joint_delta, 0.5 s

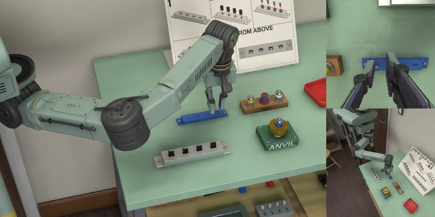R joints 65 102 -84 90 -75 95 132, 744 -164 71, 1 5 -100, -96 27 1, 18. Torso joints 569. Base. Camera 86 -1140 1121, 33 66 -67, 88 -47 -3

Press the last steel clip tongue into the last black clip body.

R476495490486491489507500 B500500500
